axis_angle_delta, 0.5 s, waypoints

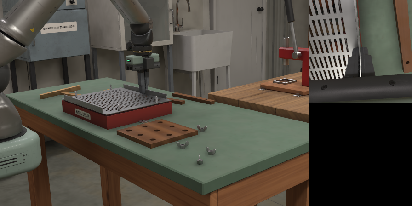R 575 61 58, -2 0 -100, 100 -1 -2, 3. Base. Camera -276 -1129 369, 58 78 -24, 79 -61 -5

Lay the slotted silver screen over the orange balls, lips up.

position: 0.1 0.0 -0.3; rotation: -0.02 1.00 -0.07 0.7; gripper: 0.0
base: 0.0 0.0 0.0
